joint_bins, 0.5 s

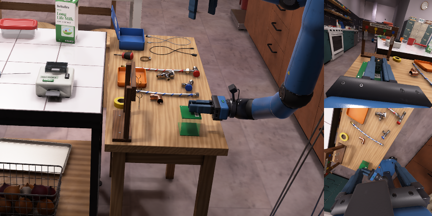R joints -28 57 59 0 -115 28, 634 79 370, 0 0 -100, 0 -100 0, 94. L joints -29 2 56 -96 -81 -58, 483 242 99, 64 77 0, 77 -64 -1, 20. Torso joints 845. Camera -624 1526 1006, 61 -63 -48, -68 -73 9

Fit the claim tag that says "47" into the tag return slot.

128 128 128 128 128 128 255 128 132 116 127 127 136 37 128
